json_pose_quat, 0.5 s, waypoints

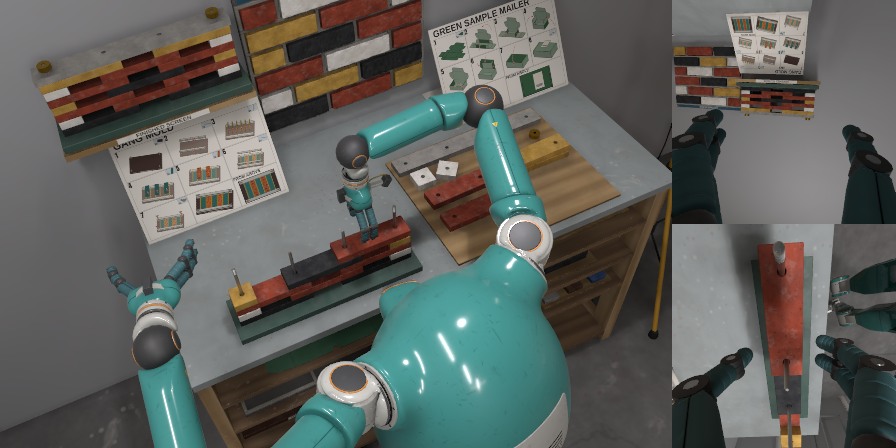R 405 -120 193, 0 0 -100, -95 31 0, 69, tips 0 -43 145, 12 43 147, -12 43 147. L 434 348 460, 88 -41 -24, 42 91 0, 126, tips 0 75 145, 12 -74 147, -12 -74 147. Base. Camera -426 519 1421, 54 -37 -76, -65 -75 -10
{"right": {"position": [0.405, -0.120, 0.193], "rotation": [0.002, -0.587, 0.810, -0.001], "gripper": 0.069, "thumb": [0.000, -0.043, 0.145], "index": [0.012, 0.043, 0.147], "middle": [-0.012, 0.043, 0.147]}, "left": {"position": [0.434, 0.348, 0.460], "rotation": [0.601, 0.170, 0.770, -0.133], "gripper": 0.126, "thumb": [0.000, 0.075, 0.145], "index": [0.012, -0.074, 0.147], "middle": [-0.012, -0.074, 0.147]}, "base": [0.000, 0.000, 0.000]}

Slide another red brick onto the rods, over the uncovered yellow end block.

{"right": {"position": [0.411, -0.238, 0.241], "rotation": [0.000, -0.587, 0.810, -0.001], "gripper": 0.074, "thumb": [0.000, -0.046, 0.145], "index": [0.012, 0.044, 0.147], "middle": [-0.012, 0.045, 0.147]}, "left": {"rotation": [0.600, 0.171, 0.770, -0.134]}, "base": [-0.001, 0.000, 0.000]}
